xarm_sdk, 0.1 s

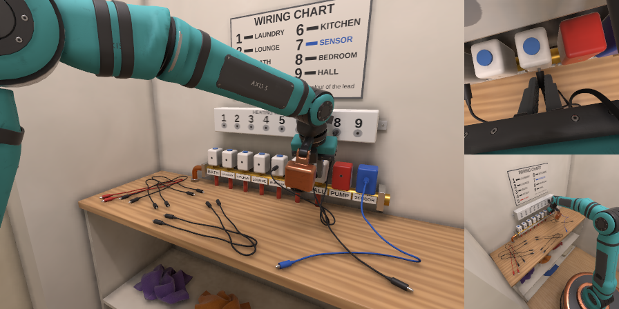R 814 -381 129, 47 -5 -88, -11 -99 0, 11. Camera 80 -456 366, 88 41 -25, 42 -91 -2
arm.set_servo_cartesian([814.3, -380.7, 129.5, -179.9, -27.9, -6.2])
arm.set_gripper_position(88)

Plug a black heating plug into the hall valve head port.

arm.set_servo_cartesian([823.3, -381.5, 129.0, -180.0, -28.4, -6.1])
arm.set_gripper_position(0)
